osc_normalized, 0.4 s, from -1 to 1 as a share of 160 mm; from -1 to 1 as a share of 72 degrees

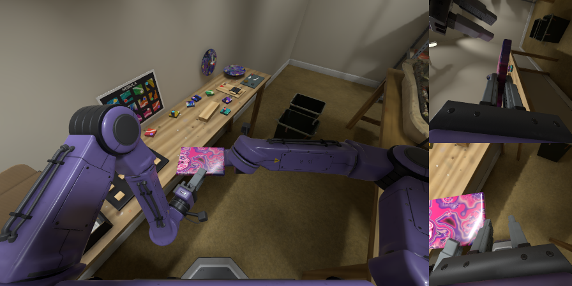R 462 -77 182, 50 0 -87, 1 -100 0, 33. L 435 45 136, 87 -49 0, 0 0 -100, 16. Base. Head 0 50. Camera 127 -1 679, 64 0 -77, 0 -100 0

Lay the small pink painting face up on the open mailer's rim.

[0.000, 0.000, 0.000, 0.000, 0.000, 0.000, 0.30, 0.000, 0.002, 0.001, 0.000, 0.000, 0.000, 0.78, 0.012, 0.001, 0.169, 0.000, 0.000]
